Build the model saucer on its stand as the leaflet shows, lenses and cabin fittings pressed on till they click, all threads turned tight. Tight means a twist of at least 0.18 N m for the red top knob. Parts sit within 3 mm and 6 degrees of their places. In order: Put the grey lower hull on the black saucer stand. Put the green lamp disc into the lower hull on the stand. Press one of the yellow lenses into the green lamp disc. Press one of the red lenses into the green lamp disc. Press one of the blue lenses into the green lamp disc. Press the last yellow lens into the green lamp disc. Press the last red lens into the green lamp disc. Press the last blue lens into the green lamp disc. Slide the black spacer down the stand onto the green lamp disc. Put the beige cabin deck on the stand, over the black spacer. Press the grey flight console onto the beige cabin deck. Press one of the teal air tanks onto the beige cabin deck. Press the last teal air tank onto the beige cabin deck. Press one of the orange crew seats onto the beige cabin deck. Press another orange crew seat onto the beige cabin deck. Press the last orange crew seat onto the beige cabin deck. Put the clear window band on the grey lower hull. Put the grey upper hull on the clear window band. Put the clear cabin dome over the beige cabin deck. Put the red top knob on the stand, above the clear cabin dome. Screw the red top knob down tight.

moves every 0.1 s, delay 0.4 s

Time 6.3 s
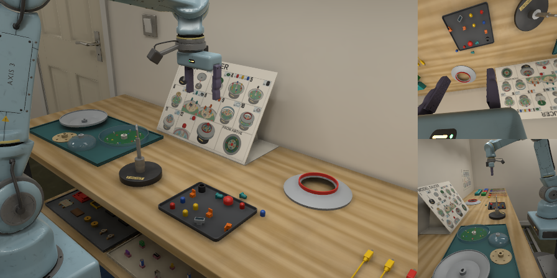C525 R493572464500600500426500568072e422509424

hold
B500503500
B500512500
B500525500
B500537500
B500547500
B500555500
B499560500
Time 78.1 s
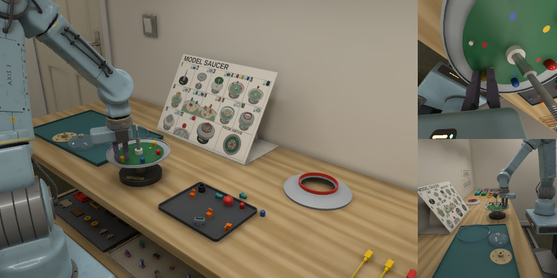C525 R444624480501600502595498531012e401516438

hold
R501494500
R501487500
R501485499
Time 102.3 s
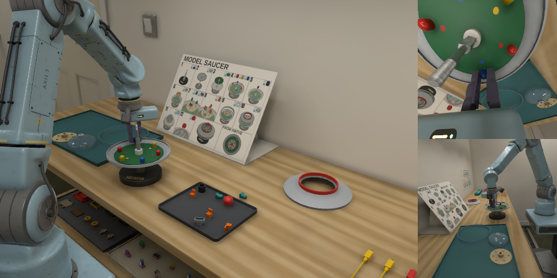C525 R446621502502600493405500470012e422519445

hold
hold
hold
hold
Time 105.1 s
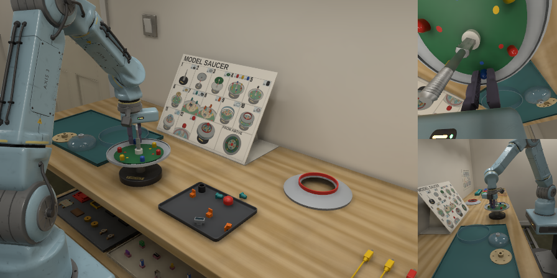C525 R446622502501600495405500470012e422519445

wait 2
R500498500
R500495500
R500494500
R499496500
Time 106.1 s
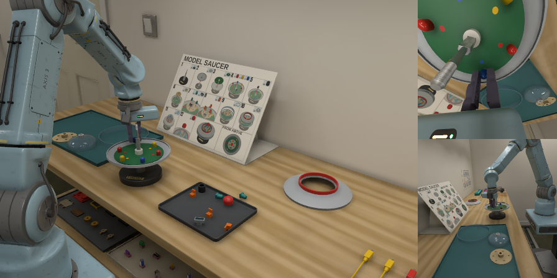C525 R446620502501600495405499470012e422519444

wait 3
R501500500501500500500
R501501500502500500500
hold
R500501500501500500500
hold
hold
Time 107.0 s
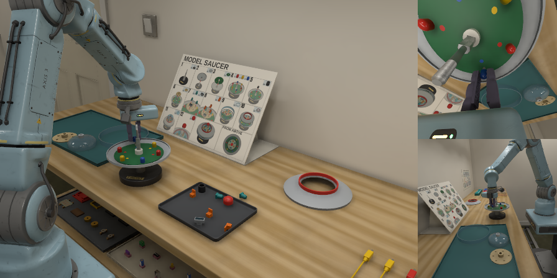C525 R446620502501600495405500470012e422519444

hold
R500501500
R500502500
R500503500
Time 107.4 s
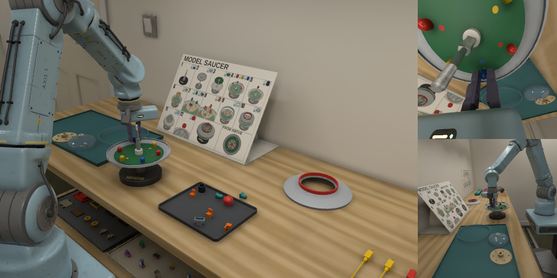C525 R446621502501600497405500470012e422518444

R500503500
R500503500
R500503500
R500504500
R500504499
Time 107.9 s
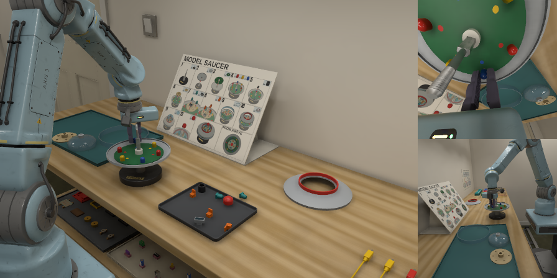C525 R446621502501600497405500470012e422519444

hold
hold
R501503499
hold
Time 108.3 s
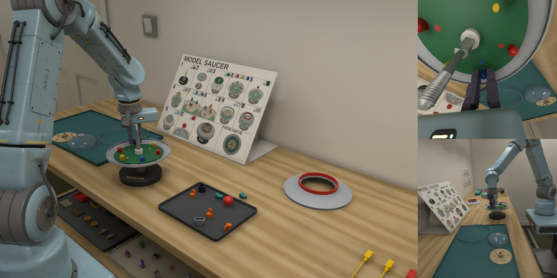C525 R446622502501600497405500470012e422519445

R500504499
R500504499
R500503499
R501501500
R501501500500499500500
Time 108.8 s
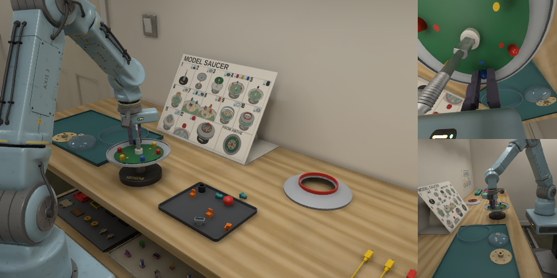C525 R446623502501600498405500470012e423519445

R500502500
R500502500
R500503500
hold
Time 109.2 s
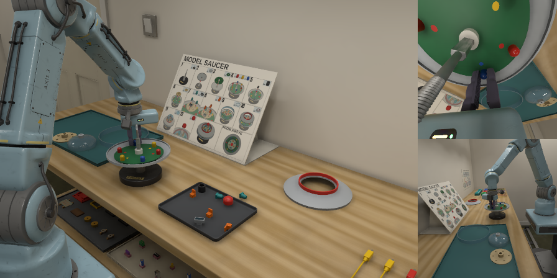C525 R446624502501600497405500470012e423520445

R500503500
R500504500
hold
R500503500
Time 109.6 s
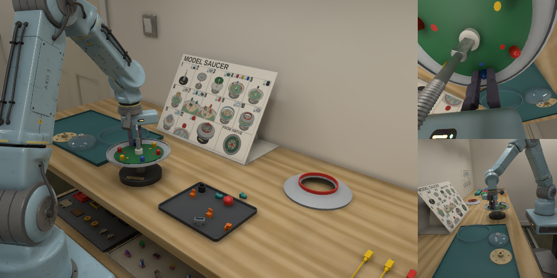C525 R446624502501600497405500469012e423520446

hold
hold
R500500500
hold
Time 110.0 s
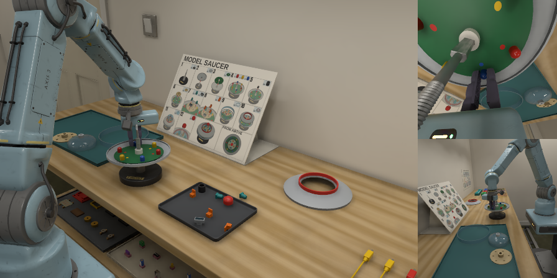C525 R446624502501600497405500469012e423520446

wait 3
R500501500497501499500
R500501500494501498500
R500503501495501499500
R500505501
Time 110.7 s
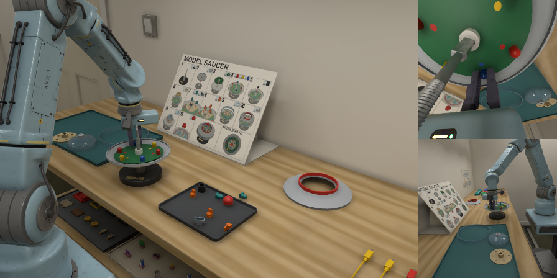C525 R446624502501600497405500469012e423520446

R500506500499500500500
R500506500
hold
R500506500
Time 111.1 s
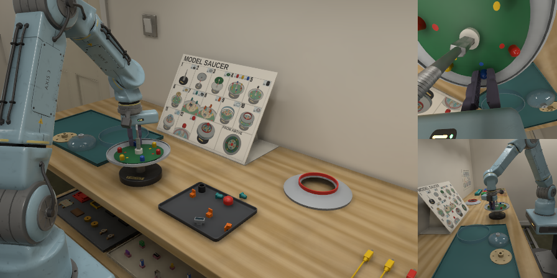C525 R446624502503600492404500470012e422521448

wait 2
R499508500499500500500
R499509500
hold
R500508500
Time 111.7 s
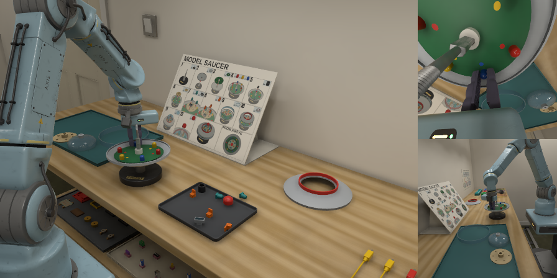C525 R446624502503600491404500471012e422521448

hold
hold
R500502500502499501500
R500498500504499502500
R500496500505500502500
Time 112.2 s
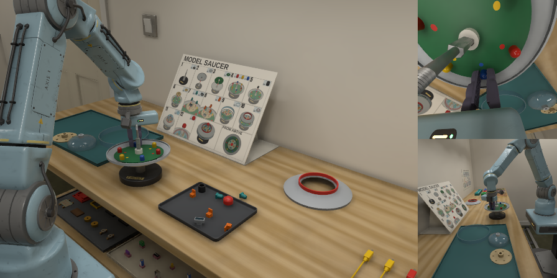C525 R446625502503599490404500471012e422521449

R500496500504500502500
hold
hold
hold
hold
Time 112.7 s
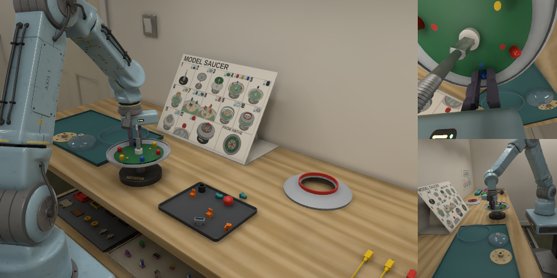C525 R446624502502600494405500470012e423520446

hold
R500500500500500500510
R500500500500500500509
hold
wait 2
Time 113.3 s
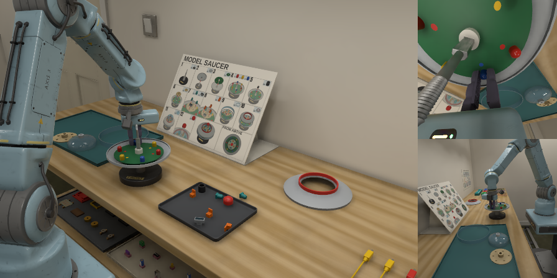C525 R446624502500600497405500470012e423520446

hold
R499494499
R498488499
R499484499
R502486499499501500500
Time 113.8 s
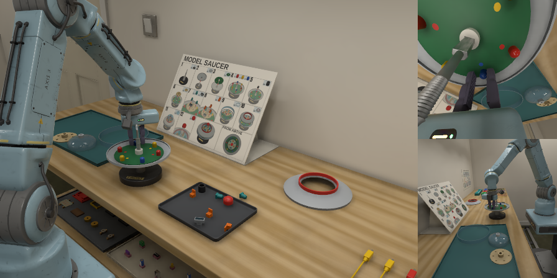C525 R446624502500600497405500470021e423520446

R509489495498505499500
R517494491496509499509
R528496484493514499500
R538498478491519499500
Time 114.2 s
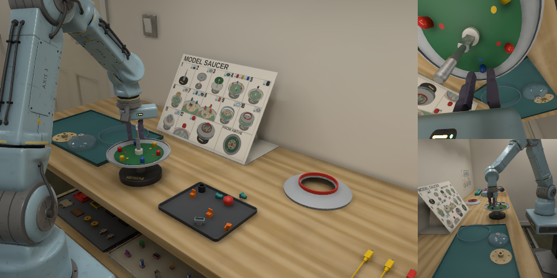C525 R446619502500600497405500470021e422518443

R546501473489524500500
R550505471488526500500
R550509471487526501500
R548511471488526503500e527520521
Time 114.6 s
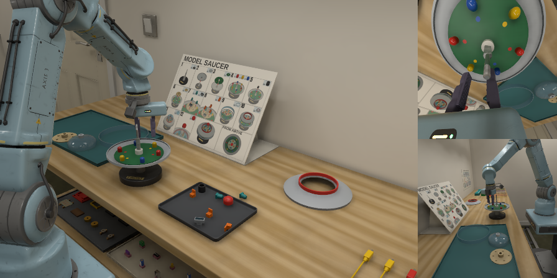C525 R455616497501599489401499486030e424518442

R546515473489525504500
R542518475489524504500
R536523479490523505500
R527526484492520505500
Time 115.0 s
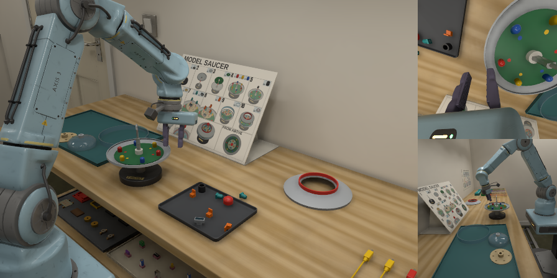C525 R476618485492596473403499525030e433522447

R517522490495514504500
R511516494496510503500
R505510497498506502500
R502506499499503500500
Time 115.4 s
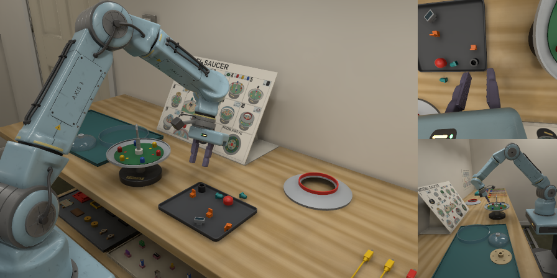C525 R493627475474590464418499557030e447533456

hold
R500500500500500500500
hold
hold
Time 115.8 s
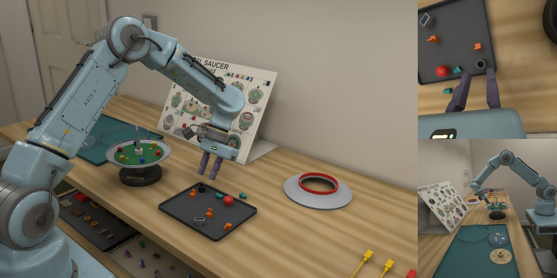C525 R498633472466587464426499568030e456541459

hold
R498505498
R496511495
R495515494
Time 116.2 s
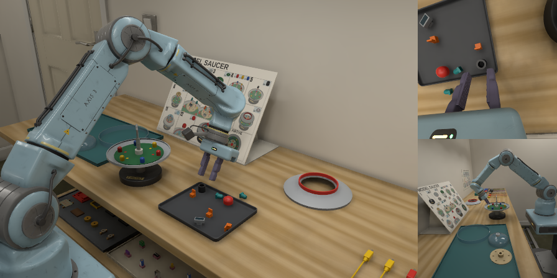C525 R498633472466587464427500568030e456541460

R495515494
R497510495
R499505496
R500502498
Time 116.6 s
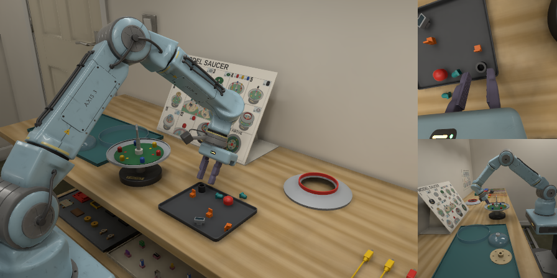C525 R497636471466587464427500568030e456542460

hold
hold
R500500500500500501470
hold
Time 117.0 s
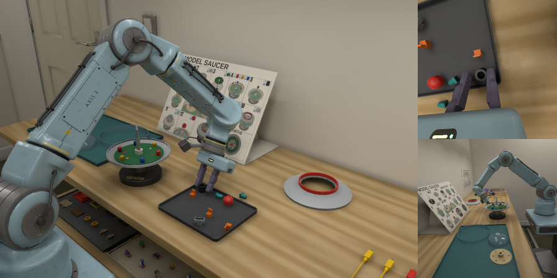C525 R495640469466587464427499568030e457543460

hold
hold
hold
hold
hold
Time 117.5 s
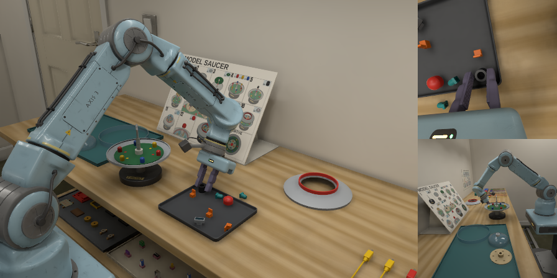C525 R495640469465586464427499568020e457543460

hold
R500494500
R500487500
R498483501
R495482503
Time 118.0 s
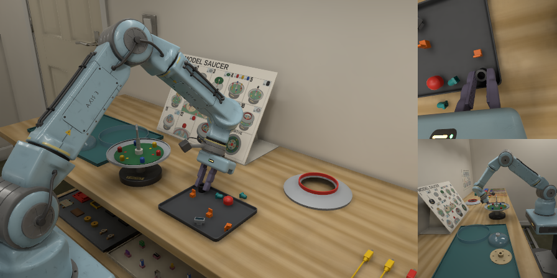C525 R495640469465587464427499568019e457543460

R487478507
R479473511
R471467514e472480494
R466465516e469479492
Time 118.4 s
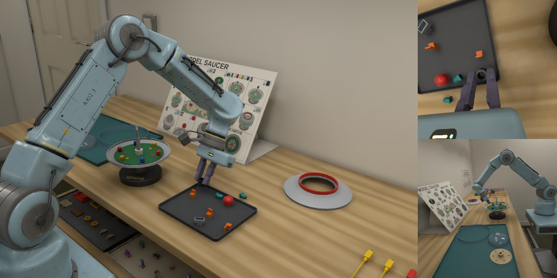C525 R495635469465587464427499568019e456540459

R462464518
R461465519499500500500
R460466520
R460468520
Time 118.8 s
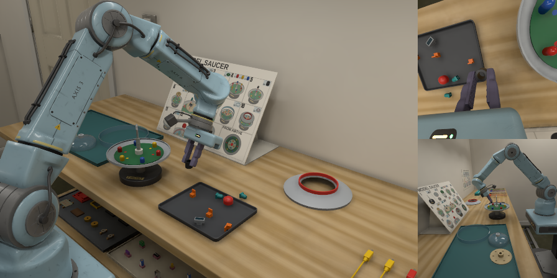C525 R487624473466587464427499568019e447533456

R460473519
R462479518
R469486515
R478493511
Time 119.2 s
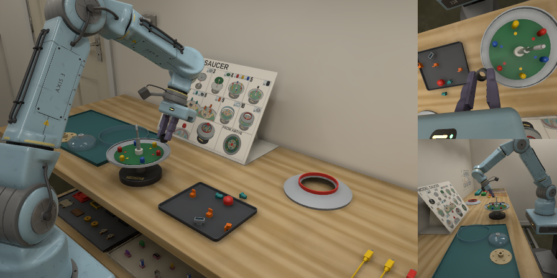C525 R470609481466587463427500568019e435525451

R487498507
R494500503
R498500501
hold
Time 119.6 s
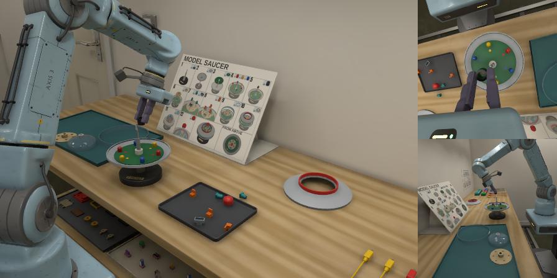C525 R453599489466587463427500568019e427521448

hold
hold
hold
hold
hold
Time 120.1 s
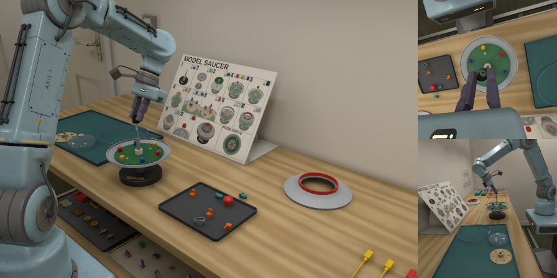C525 R450599491466586463427500568019e426521448

R500501500
R500503500500499501500
R500505500
R501506500
R500506499
R500506500
R500505500
R500506500
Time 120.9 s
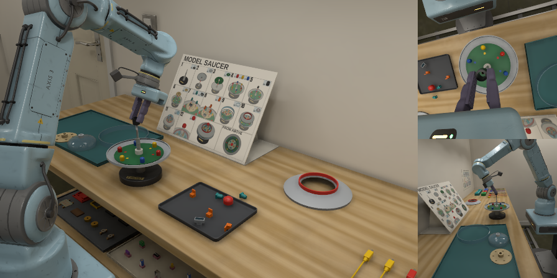C525 R450600491465586463426499567019e426521448

R500506500
R500506500
R500505500
R500505500
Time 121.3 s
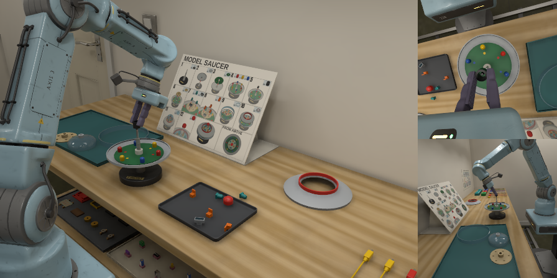C525 R451603490465586463426499567019e426522449

R500506500
R500506500
R500505500
R500505500
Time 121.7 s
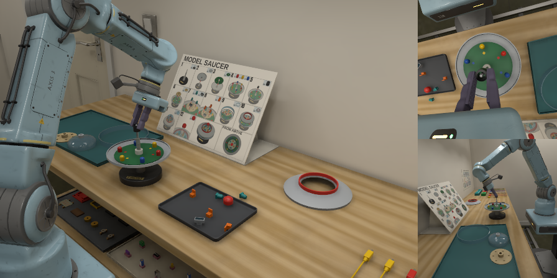C525 R451605490465586463426499567019e426523450

R500506500
R500506500
R500506500
R500506500
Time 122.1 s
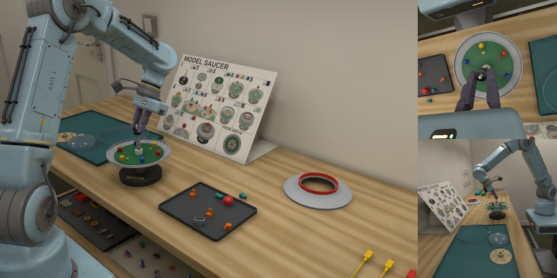C525 R451608490465586463426499567019e427523451

R500505500
R500504500
R500503500
hold
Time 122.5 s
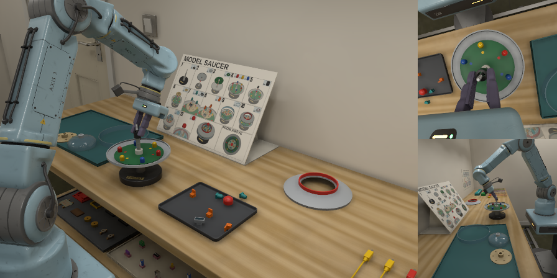C525 R451610490465586463426499567019e427524452

hold
hold
R500503500
R500508500
